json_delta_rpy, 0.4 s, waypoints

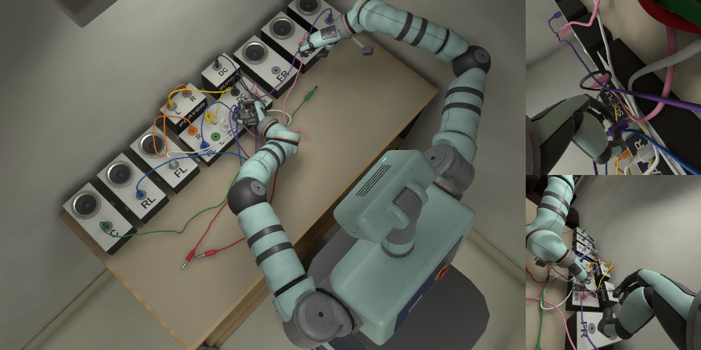R 563 -298 232, 16 20 -97, 61 75 26, 12, tips 14 22 91, 14 57 91, 6 37 62. L 659 -88 85, 81 51 -28, -54 84 -4, 4, tips 15 -27 90, 16 -49 92, 6 -38 53. Base. Camera 132 350 1421, 23 -24 -94, -73 -68 0

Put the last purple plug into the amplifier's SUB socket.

{"right": {"position": {"x": 0.0, "y": 0.0, "z": 0.1}, "grip": 0.16, "thumb": {"thumb_x": 0.3, "thumb_y": -0.5, "thumb_z": -0.2}, "index": {"index_x": 0.0, "index_y": 0.7, "index_z": 0.0}, "middle": {"middle_x": 0.0, "middle_y": 0.0, "middle_z": -0.1}}, "left": {"position": {"x": 1.1, "y": 0.1, "z": -12.8}, "grip": 0.00, "thumb": {"thumb_x": 1.3, "thumb_y": -13.2, "thumb_z": -6.2}, "index": {"index_x": 1.9, "index_y": 12.8, "index_z": -8.8}, "middle": {"middle_x": 0.0, "middle_y": 0.5, "middle_z": -0.3}}, "base": {"forward": -0.1, "left": 0.0, "turn_left": 0.0}}
